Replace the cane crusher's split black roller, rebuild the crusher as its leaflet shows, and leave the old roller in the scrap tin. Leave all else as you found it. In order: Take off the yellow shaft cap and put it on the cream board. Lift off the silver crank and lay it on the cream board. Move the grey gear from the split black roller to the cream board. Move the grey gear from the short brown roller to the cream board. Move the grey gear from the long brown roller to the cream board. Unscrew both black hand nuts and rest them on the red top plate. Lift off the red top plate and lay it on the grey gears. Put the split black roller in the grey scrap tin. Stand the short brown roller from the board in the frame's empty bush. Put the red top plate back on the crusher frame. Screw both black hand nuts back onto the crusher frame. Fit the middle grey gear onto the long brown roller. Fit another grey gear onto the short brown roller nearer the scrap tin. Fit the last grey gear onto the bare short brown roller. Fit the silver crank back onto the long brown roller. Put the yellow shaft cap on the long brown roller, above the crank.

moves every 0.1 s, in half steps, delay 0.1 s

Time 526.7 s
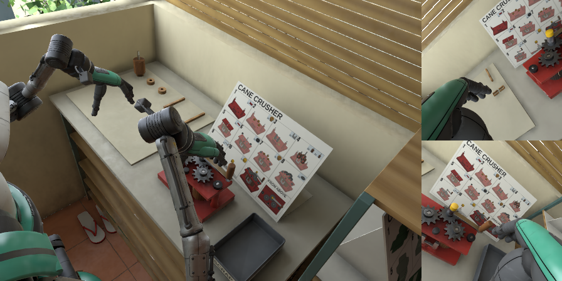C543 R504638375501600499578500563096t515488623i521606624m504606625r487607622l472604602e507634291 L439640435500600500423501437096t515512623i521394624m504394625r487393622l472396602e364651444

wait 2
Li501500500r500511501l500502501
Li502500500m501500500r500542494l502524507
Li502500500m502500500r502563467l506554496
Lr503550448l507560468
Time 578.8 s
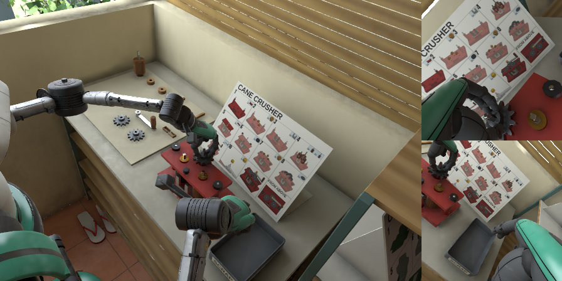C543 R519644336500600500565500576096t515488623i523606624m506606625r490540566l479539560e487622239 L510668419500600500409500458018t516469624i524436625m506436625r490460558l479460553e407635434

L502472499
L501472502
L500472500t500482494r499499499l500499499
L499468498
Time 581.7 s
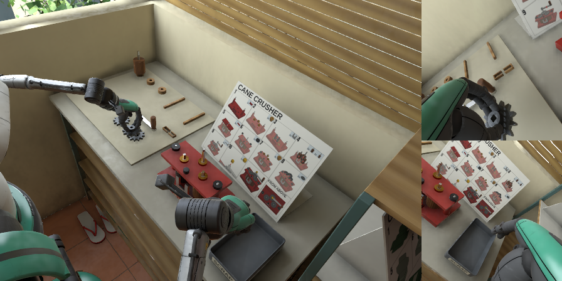C543 R519644336500600500565500576096t515488623i523606624m506606625r490540566l479539560e487622239 L441686465500600500432500427018t515469624i524436625m506436625r490457556l478458551e340634444

L414536555498486501500m499511495
L435540544500488500500
L458546527
L482546509
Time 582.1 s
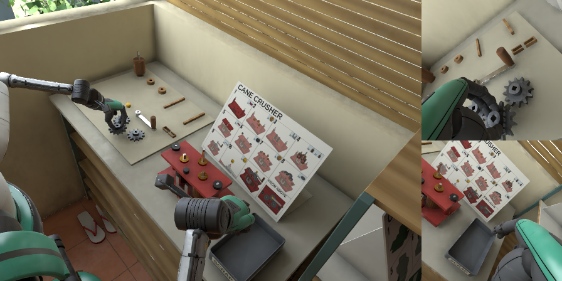C543 R519644336500600500565500576096t515488623i523606624m506606625r490540566l479539560e487622239 L426696475500600500439500421018t515469624i523437625m506436625r490457556l478458551e328629439

L493536504501498502500
L500518500
hold
hold
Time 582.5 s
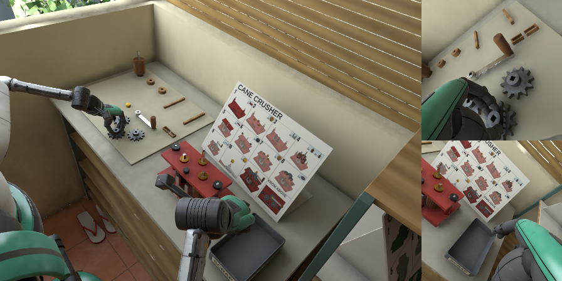C543 R519644336500600500565500576096t515488623i523606624m506606625r490540566l479539560e487622239 L425701476500600500439500420018t515469624i523437624m506436625r490457556l478458551e329630439

L499502498
hold
L500502500
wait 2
L500504500t500491497i500503499m500506498
Lt500499500i500500501m500501500
Lt500501500i500499500m500499500
Lt500501500i500498500m500498500
Lt500502500i500497500m500498500
Lt500503500i500497500m500497500
Lt500511500i500489500m500491500r500502504l500501503
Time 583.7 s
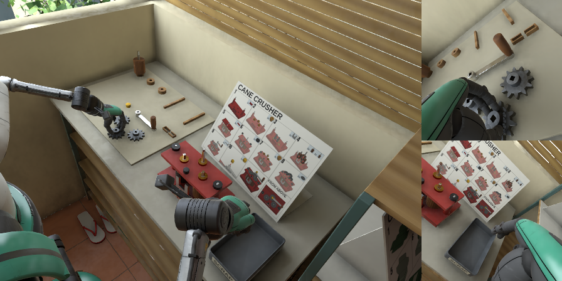C543 R519644336500600500565500576096t515488623i523606624m506606625r490540566l479539560e487622239 L425701476500600501439500420022t514471624i524435625m505434625r490457556l478458551e329631439

Lt501513500i500487500m501489500
Lt501512501i500487501m501490501r500502507l501502506
Lt500503501i500490501m501493501l501501503
L500492500t500499501m501495501r500500504l500500503
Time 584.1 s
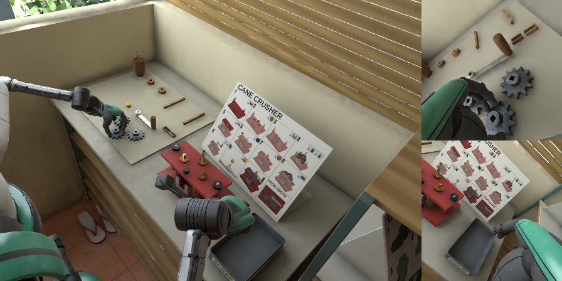C543 R519644336500600500565500576096t515488623i523606624m506606625r490540566l479539560e487622239 L425701476500600501439500420046t515484624i523422625m506424625r490459562l478460556e329630439

L500474500t500497500i500499500r500500502l500500502
L511450492499504498500i500505500m500499500r500500502
L528432476499508498500i500506500m499503500r500500502
L546432459500514500500i500505500m499504500l501500501
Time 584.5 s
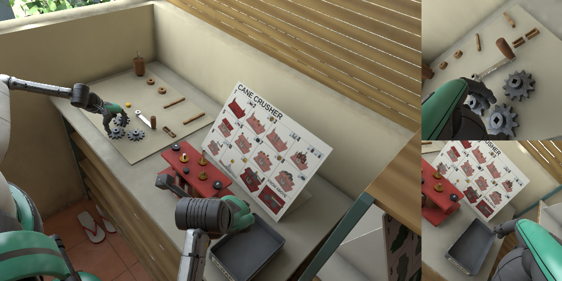C543 R519644336500600500565500576096t515488623i523606624m506606625r490540566l479539560e487622239 L426695475500600500438500421046t515482624i524421625m507421625r490459565l478460558e328629439

L564440445500518500500
L573450438498522501500m500502500e548516522
L576454434498522501500l500501501e556510524
L574454435500522500500e560512523
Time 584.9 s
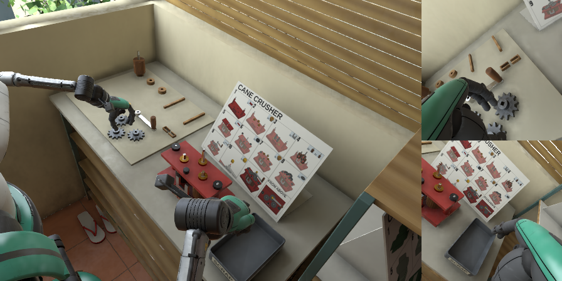C543 R519644336500600500565500576096t515488623i523606624m506606625r490540566l479539560e487622239 L437684465500600500430500429042t515482624i524425625m506424625r490459566l479460559e334631442

L573454434500522500500
L573454434500522500500
L574452435500522500500
L575454437500522500500
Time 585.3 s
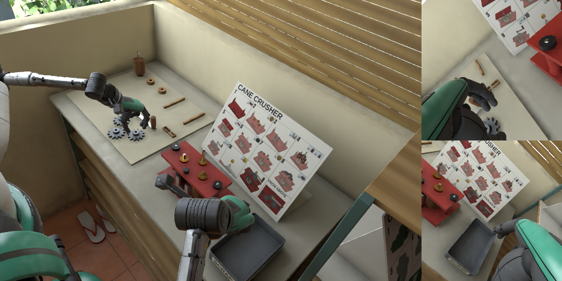C543 R519644336500600500565500576096t515488623i523606624m506606625r490540566l479539560e487622239 L452675452500600500420500440041t515481624i524425625m506425625r490459566l479461560e347634446

L575452437500522500500
L574454435500522500500e585496507
L574454435499522498500e585490502
L574454435499522498500
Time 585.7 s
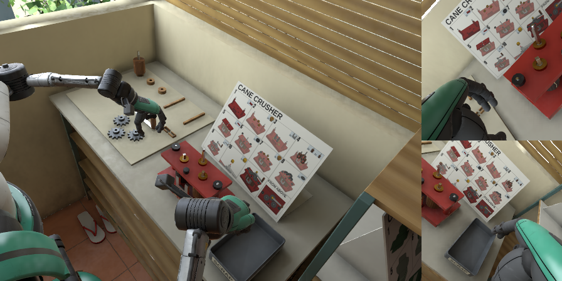C543 R519645336500600500565500576096t515488623i523606624m506606625r490540566l479539560e487622239 L467666439499600500412499453041t515481624i524425625m506425625r490459566l479461560e364635448

L574452435500522500500
L574452435502522499500
L574452435501522497500
L573454436499522498500
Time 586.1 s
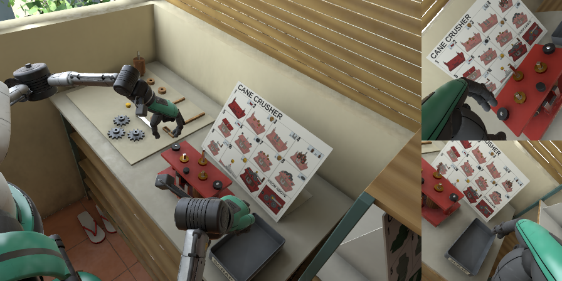C543 R519644336500600500565500576096t515488623i523606624m506606625r490540566l479539560e487622239 L482656426499600500405499468041t515481624i524425625m506425625r490459566l479461560e382633446

L569456438499522498500e578474472
L559462446500518500500
L546470459502514499500
L530482475
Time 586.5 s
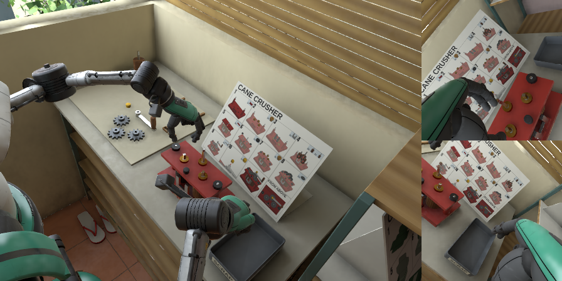C543 R519644336500600500565500576096t515488623i523606624m506606625r490540566l479539560e487622239 L496647413499600500402499482041t515481624i524425625m506425625r490459566l479461560e398628441

L512490489499504498500
hold
L498500501499500498500
hold
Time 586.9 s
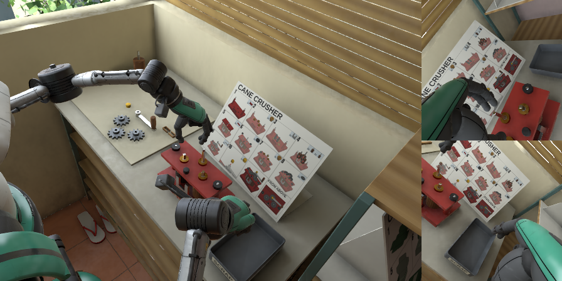C543 R519644336500600500565500576096t515488623i523606624m506606625r490540566l479539560e487622239 L500645410499600500401499486041t515481624i524425625m506425625r490459566l479461560e402627438

B500500501
B503501511
B508503528
B512505545
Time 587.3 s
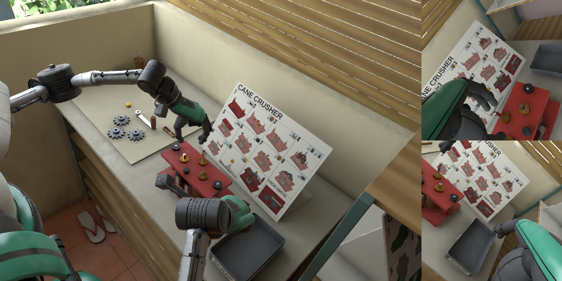C543 R519644339500600500564500577096t515488623i523606624m506606625r490540566l479539560e491622243 L498645412500600500401500484041t515481624i524425625m506425625r490459566l479461560e399627440

B513506552
B513506549
B509504535
hold
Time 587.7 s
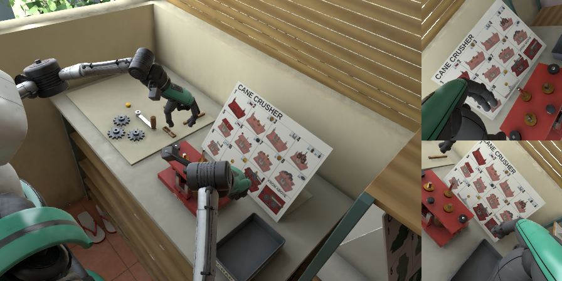C543 R519645362500600499553501585096t515488623i523606624m506606625r490540566l479539560e503622262 L488645432500600500404500471041t515481624i524425625m506425625r490459566l479461560e386627445

hold
hold
hold
hold
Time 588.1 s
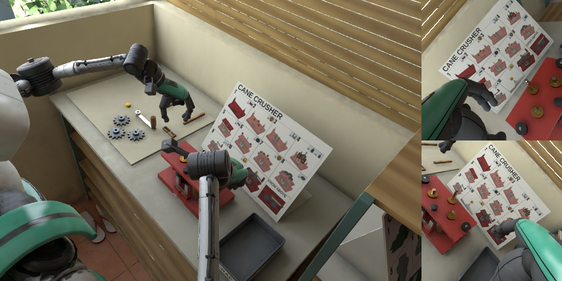C543 R518644363500600500552500586096t515488623i523606624m506606625r490540566l479539560e503622262 L487645433500600500405500469041t515481624i524425625m506425625r490459566l479461560e386627445

hold
hold
hold
R499498498
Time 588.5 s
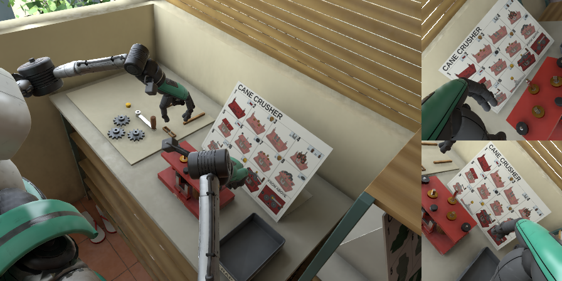C543 R519645364500600500552500586096t515488623i523606624m506606625r490540566l479539560e503622262 L487645434500600500405500469041t515481624i524425625m506425625r490459566l479461560e386627445

R500496500e502508504 L500496500e503504501
Re506518506 Le506510503
Re508530511 Le508516507
Re512538514 Le511520508
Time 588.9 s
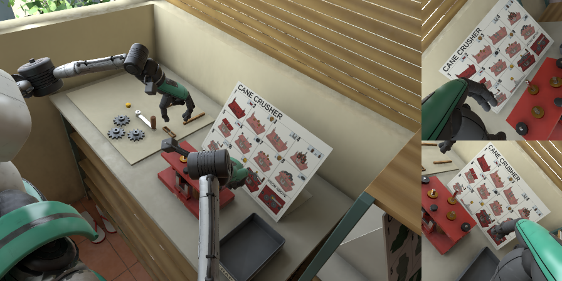C543 R518644364500600500552500586096t515488623i523606624m506606625r490540566l479539560e504625263 L487645433500600500405500469041t515481624i524425625m506425625r490459566l479461560e387629446

Re514542518 Le514524509
Re515544519 Le514524509
R500498500e515542519 L500498500e514522509
R500500500e514534518 L500500500e511518508
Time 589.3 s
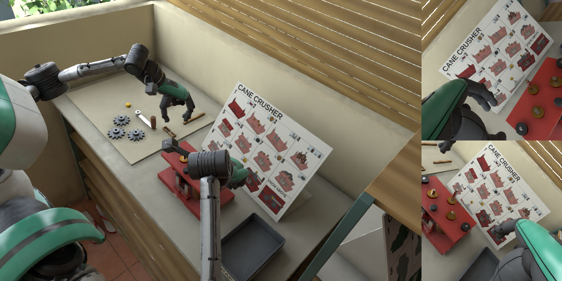C543 R519644364500600500552500586096t515488623i523606624m506606625r490540566l479539560e506632266 L487645433500600500405500469041t515481624i524425625m506425625r490459566l479461560e389633447

R500500500e509524513 Le509514504
hold
hold
hold
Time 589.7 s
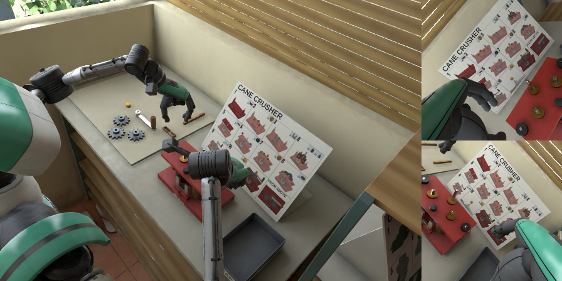C543 R519645364500600500552500586096t515488623i523606624m506606625r490540566l479539560e508637269 L487645433500600500405500469041t515481624i524425625m506425625r490459566l479461560e391636448

hold
hold
R501502502i500498501 Lt500501500i500499500m500499500
R500508509500492500500t500506501i500491501m500494500 L500508500t500502500i500498500m500498500
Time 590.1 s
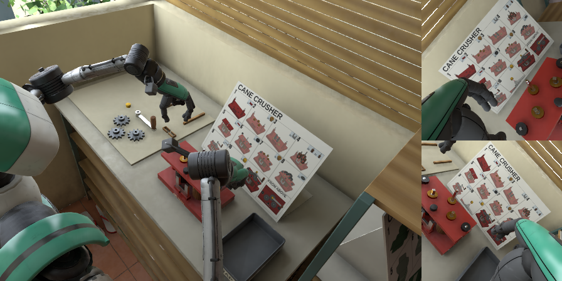C543 R519644364500600500552500586096t515488623i523606624m506606625r490540566l479539560e508637269 L487645433500600500405500470041t515481624i524425625m506425625r490459566l479461560e390635448

R501514522500484500500t500511501i500486501m500488500 L500514500
R504524537500474500500t500512501i501488500m500488500 L500524500
R505532547500468500500t500513500i501490500m500488500 L500530500
R506536554500464500500t500512500i500489500m500488500 L500540500
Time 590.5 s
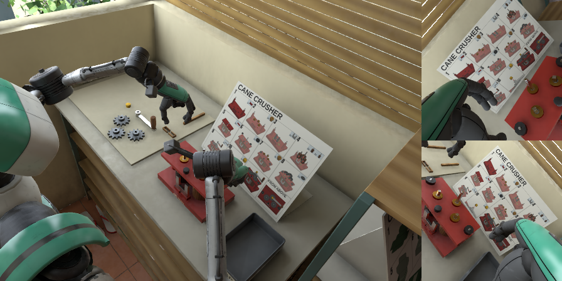C543 R519647368500600500543500590080t515498624i523592626m506595625r490540566l479539560e510638271 L487648433500600500405500469045t515483624i524423625m506423625r490459566l479461560e390637448

R504536554500462500500t500513500i500489500m500488500 L500544500
R504536554500462500500t500502500i500500499m501496500 L500550500
R504536554503462501500t501517498i499494499m500493498r500500498l500500499 L500550500
R505536556503462501500t500501500i500497500m500498500r500501500l501500500 L500550500
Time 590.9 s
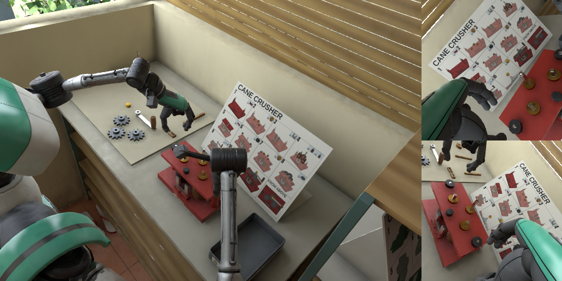C543 R520654379500600499518501598055t515511624i524581625m506582625r490540566l479539560e514645281 L487656433500600500405500469045t515483624i524423625m506423625r490459566l479461560e388642449

R505538556502462499500t500503500m500496500r500500501 L499546498
R506538554500464500500t501519496i499489499m500489498r500500499l500500499 L500538500
R506540549500466500500t500501500i500499500m500499500r499500500l499500500 L499532498498502501500
R504542537502474499500t500495501m500501501l500500501 L499524498
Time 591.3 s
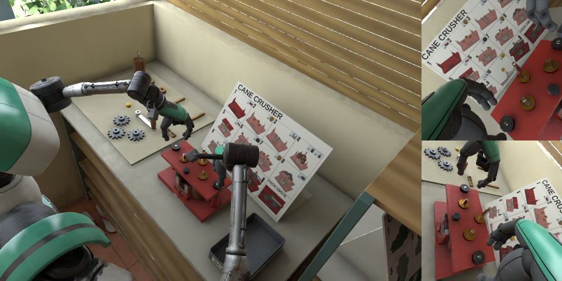C543 R522663391499600499488501599031t516526623i523572625m506573624r490540565l479539559e517652296 L487666433500600500405500469045t515483624i524423625m506423625r490459566l479461560e386647449

R501542522502484499500t499489502r500500501l500500501 L499518498e496502500
R499526507 L500508500
Ri500501500
R499500498
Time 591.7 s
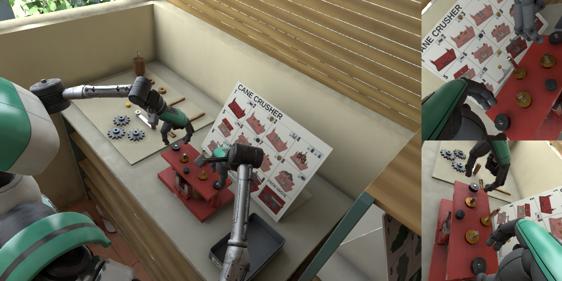C543 R522670395499600500478500598045t515517625i524577625m506577625r490540566l478539560e516654298 L487670433500600499405499470045t515483624i524423625m506423625r490459566l479461560e386647449

L500500500
hold
hold
hold
R500498500
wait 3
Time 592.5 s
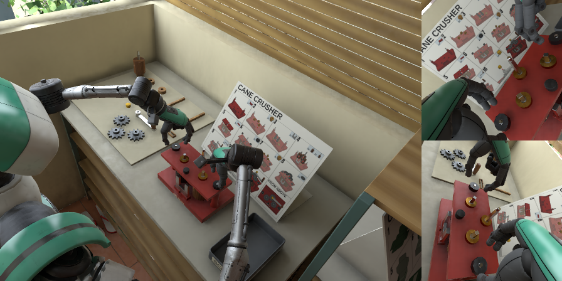C543 R522669395499600500479500598045t515516625i524577625m506577625r490540566l478539560e516654298 L487670433500600499405499470045t515483624i524423625m506423625r490459566l479461560e386648449

R499514494 L499514498
R499528489 L499528498
R502538490 L497536499
R500534496 L498530501
R499522498 L498520501
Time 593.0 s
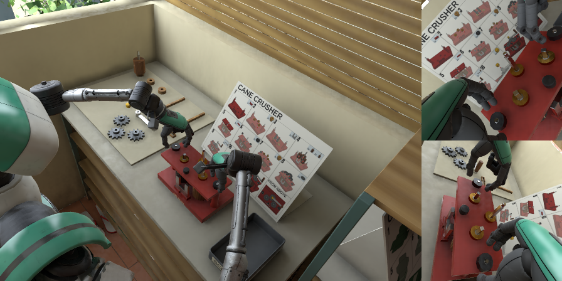C543 R522674394500600500479500598045t515516625i524577625m506577625r490540566l478539560e516655295 L487674433500600499405499470045t515483624i524423625m506423625r490459566l479461560e385650449

hold
hold
R500502500
hold
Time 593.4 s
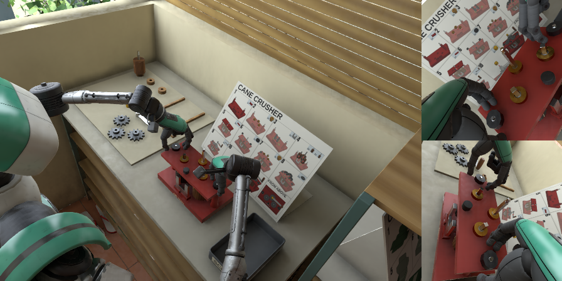C543 R522677394500600500479500598045t515516625i524577625m506577625r490540566l478539560e515656294 L487676433500600500405500470045t515483624i524423625m506423625r490459566l479461560e384651449

R500502500
Rm500501500
R500502500 Lm500499501
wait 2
R501498502t500505500i500495500m500496501 L500500500t500495500i500505500m500505500
R501496502
Rt500505500i500495500m500495500 L500498500t500495500i500505500m500505500
Rt500506499m500497499 L499498498t500498500i500501500m500501500
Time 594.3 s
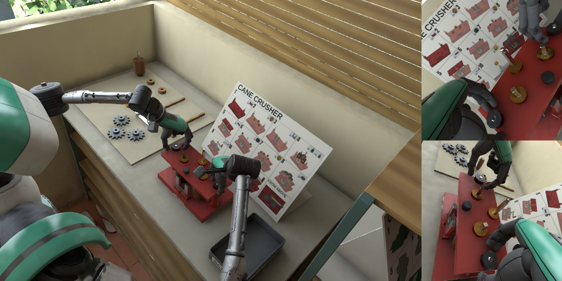C543 R522677394499600500478500598039t515520625i524574625m506574626r490540566l478539560e515656294 L487676433500600500405500470038t515480624i524426625m506426625r490459566l479461560e384651449

R500498500t502521495i499491498m500490497r500500498l501500498 Lt500492498i500504499m500504499r500500499l500499498
Rt503533488i498484496m499484494r500500497l501500497 Lt501484497i499508499m500508498r500500497l501500497
Ri499486496r500500497 Lt500500501i500501500m500501500r500501500l501500500
Rt500498501i501502501m500503502r500500501l500500501 Lt500505501i500504501m500504501r500500501
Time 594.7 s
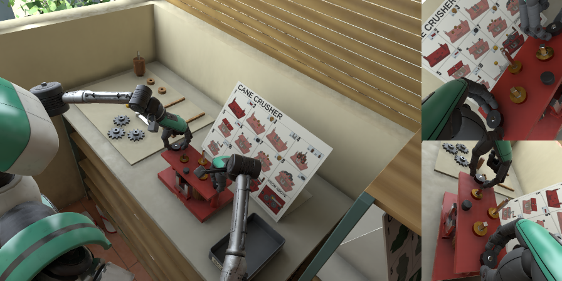C543 R523677394500600500479500598021t516530623i523567624m506566623r490540565l479539558e515656294 L487676433499600499405499470026t515472623i523432624m506431624r490459565l479461558e385651449

R499498503500498500500t500505499i500498500m501499501r500501500l500500501 L501500502500498500500t500499500i500499501m500500501
R499498503500496500500t501514496i499493499m501495499r500501498l500501498 L501500502500496500500t501488497i500505499m500505498r500500499l500499499
R498498501500492500500t501518494i499492498m500493497r500500497 L500500500500492500500t502479495i499508498m500508497r500500497l500500497
R498498501500486500500t501520494i499491498m500492497r500500497 L500498500502486499500t502479494i499509497m500509497
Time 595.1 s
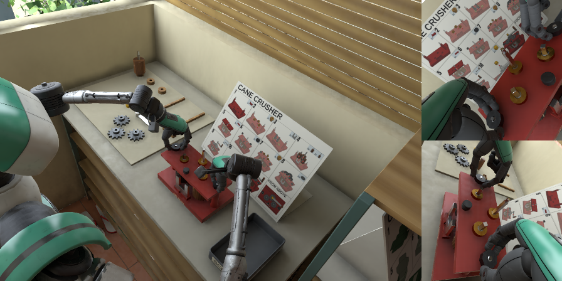C543 R523677394499600499477500597022t516529624i523567625m506566624r490541563l479539558e516656294 L487676433499600499405499469024t515473624i523434625m506433625r490460565l479461559e385651449

R498498501500478500500r500500497l501501498 L500498500502478499500r500500497l501500498
R498498501500454500500i499491498l501501498 L501498502500456500500t502480494i499508498m500509497r500500497l501499498
R498500501500422500500t502519494r500501497l500501498 L501498502501422502500l501499498e544486485
R496500502503396501500l500500498 L501498502503396501500r500500497l500500498
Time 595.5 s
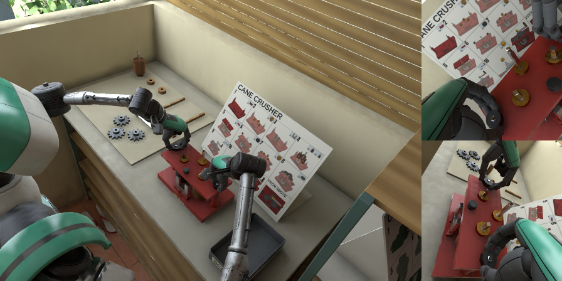C543 R523677394500600499455501589021t515530624i523566625m506566624r490541560l479541554e516658301 L487676433500600499415499448021t515471624i524435625m507434625r490460561l479460555e389650448

R496500502501386502500 L501498502503386501500m499509497l500500498
R496500502500382500500r499501498l500501498e498480607 L501498502503384501500r500499497l500500498e586470456
R495500503500382500500e498450598 L499498503503384501500e584440453
R494500501500392500500e499428578 L499498503504392503500l500499499e572420452
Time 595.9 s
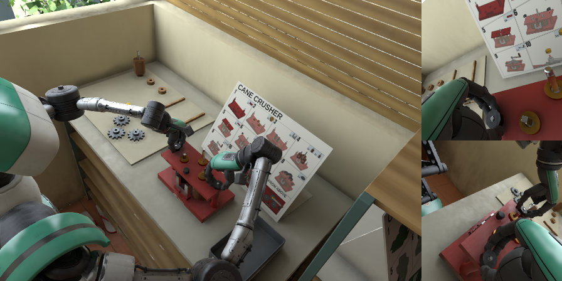C543 R523677394500600500409500542021t515529624i524566625m506565624r490542557l479541552e516656317 L487676433500600498467498406021t514471624i524436625m506434625r490460559l479460553e401647442

R494500501500408500500e497410558 L498498505503408501500t504480494r499499499l500499499e559414453
R496500500500420500500e493402547 L498498505503422501500e547420452
R497500499500436500500e490412537 L497498506503436501500e537440455
R499500498497464499500 L498498505500462500500t504479493r500499499l500499499
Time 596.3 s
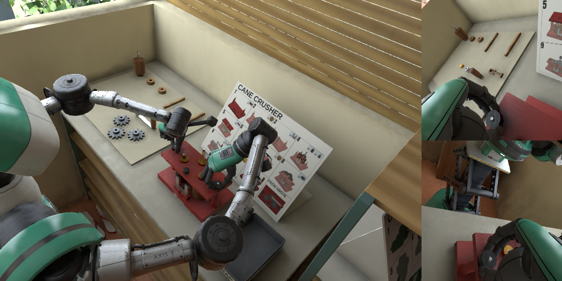C543 R523676394500600500403500477021t516528624i523565625m506564624r490542556l478542551e516640329 L487676433500600500531500405021t514471624i524436625m506435625r490458557l479459552e413631433

L498498505500486500500
hold
R497500499500500500500
Rt501518495i499493498m500495499r500501499 Lt503482494i499506498m500507497
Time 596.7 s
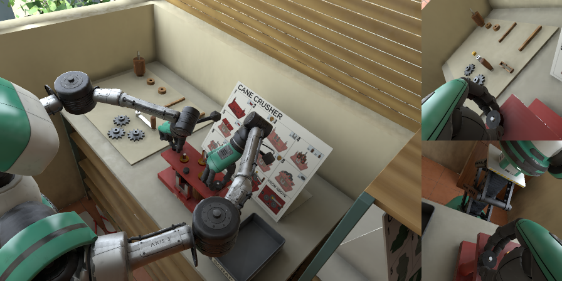C543 R523676394500600500408500462021t516528624i523565625m506564624r490542556l478542551e514634332 L487676433500600500546500411021t515472624i524436625m506435625r490458556l478458551e416628429

R497500499500502500500t500508498i500497499m500498499 L497498504t501493498i500503499m500503499e500494500
R497500499500504500500t500499500i500501500m500500499r500499500 L497498504500504500500t500501500i500499500m500499500e496488502
R497500499500514500500t500499500m500501500r500499501 L498498501500514500500t500501500e491478505
R499500498500530500500t500499500i500502500m500502500 L497500499500530500500t500501500i500498500m500498500e482468512
R499500498500562500500t500499500i500503500m500503500e515500447 L497502499500560500500t500501500i500497500m500497500e459454529
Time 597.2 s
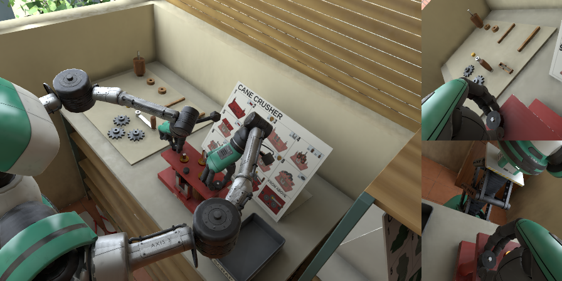C543 R522676394500600500405500468025t516526624i524566625m506565624r490542556l478542551e515634330 L487676433500600500540500408025t515475624i524435625m506434625r490458556l478458551e414624430

R500500500500594500500t500496500i500505500m500505500l500500501 L497502499498594501500t500504500i500495500m500495500r500500501l500500501
R502496499500614500500t500492500i500508500m500509501r500499504l500500503e518500390 L497500499496614502500t500509500i500491500m500491500r500502503l500501501
R499498498500620500500t500492500l501498505 L496500497496620500500t499509500i500492501r500502506l501502505
R499496498502620499500t500496500m500505501r500498504l501496504 L497500499497622499500t499508500i500494501r500501504l500501503
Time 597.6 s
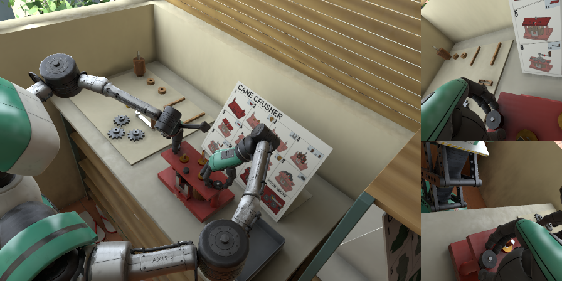C543 R523677394500600499405500532038t515520624i524573625m506573624r490541559l478542553e519634311 L487676433499600500477499403038t515480624i524428625m506426625r490459558l478459552e400619441

R499500498502620499500i500502500r500499505l501498504e494494383 L497500499497622499500t500502500i500496500m501499500r500500503l501501505
R502498499502618499500r500500504l500499503 L500500500497618499500t500499500r500500502l501501504
R502498499502614499500m500501500r500501503 L500502500496612497500t500498500r500500502
R500498500502608499500l500500502 L500500500496608497500t500498500r500500502l500500502
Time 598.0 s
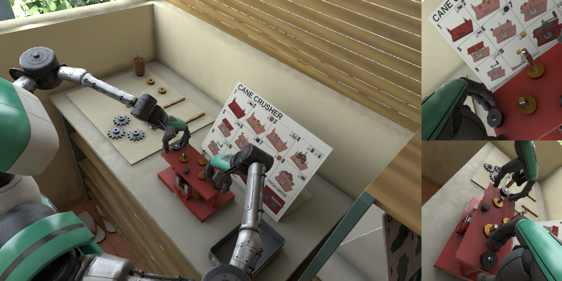C543 R523677394500600498459501591043t515517624i524576625m506576625r490540564l479539558e517633292 L487676433498600500413499451046t515484624i524423625m506424625r490460563l479461558e384624449

R498498501504604498500r500500501 L499500503496604497500r500500502e469536514
R498498501502602499500r500500501 L501500502496602497500r500500502l500500501
R500496500501602497500 L501500502496602497500i500501500
R501498502501604497500e506480528 L501500502497604499500r500500501e541540492
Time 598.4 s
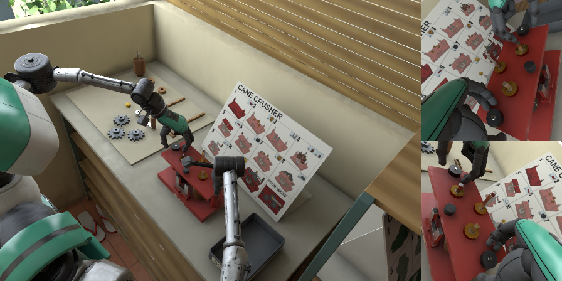C543 R522677394499600499521501598044t515517624i524576625m506576625r490540566l478539560e516632287 L487676433499600500401499512044t515483624i524423625m507424625r490460565l479461559e380630451

R501498502501610497500 L501498502497610499500
R501498502499616498500 L503498501497616499500
R501500502499620498500e509472602 L502500499497620499500e610512448
R501500502498616496500 L502500499497616499500
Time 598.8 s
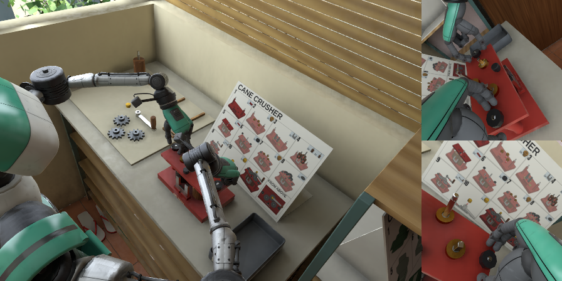C543 R522677394498600500582501557044t515517624i524576625m506576625r490540566l478539560e517628296 L487676433499600500436499577044t515483624i524423625m507424625r490460566l479461560e392637447

R500498500498578496500 L500496500500578500500
R497498499496534497500 L499498498500534500500
hold
hold
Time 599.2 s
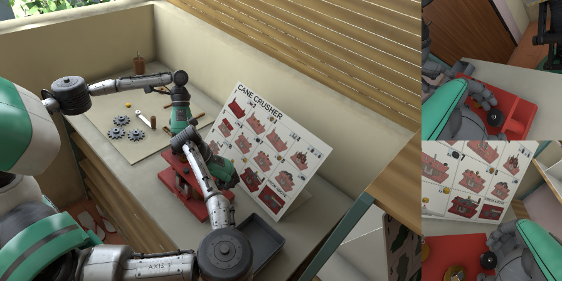C543 R523677394500600500600500504044t515517624i524576625m506576625r490540566l478539560e518625311 L487676433500600499487501599044t515483624i524423625m507424625r490460566l479461560e408637437

L498498501501500502500
R502500499500500500500
hold
Rt500505500i500496500m500495500 L500500500t500495500i500504500m500504500
